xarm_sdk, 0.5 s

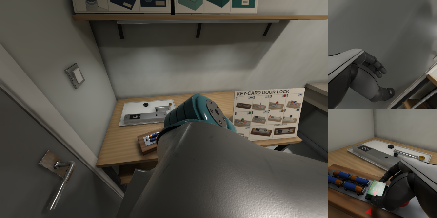R 129 -503 880, 48 42 -78, 64 -77 -2, 20, tips 15 23 124, 17 70 125, 7 44 63. L 117 267 790, 34 -92 -18, -94 -35 -1, 38, tips 15 -20 124, 21 -74 125, 4 -74 125. Base. Head -76 40. Camera 80 -81 1395, 19 -74 -65, -97 -25 0
right.set_servo_cartesian([128.6, -503.4, 880.4, -178.6, -39.1, 39.0])
right.set_gripper_position(176)
right.move_thumb(15.0, 22.5, 123.9)
right.move_index(17.0, 70.4, 125.3)
right.move_middle(7.3, 44.5, 63.3)
left.set_servo_cartesian([116.6, 267.1, 789.9, -178.1, -79.9, -71.7])
left.set_gripper_position(340)
left.move_thumb(15.5, -20.2, 124.0)
left.move_index(20.7, -73.5, 125.2)
left.move_middle(4.0, -73.5, 125.2)
base.move(0.0, 0.0, 0.0)
head.move(-75.7, 40.5)

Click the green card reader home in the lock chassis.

right.set_servo_cartesian([128.9, -502.4, 873.3, -177.5, -36.0, 37.5])
right.set_gripper_position(43)
right.move_thumb(20.9, 59.6, 109.9)
right.move_index(20.5, 34.7, 110.5)
right.move_middle(6.8, 44.6, 62.8)
left.set_servo_cartesian([116.9, 266.8, 790.0, -178.1, -79.8, -71.6])
left.set_gripper_position(342)
left.move_thumb(15.5, -19.5, 124.2)
left.move_index(20.7, -73.7, 125.3)
left.move_middle(3.9, -73.8, 125.2)
base.move(0.0, -0.1, 0.0)
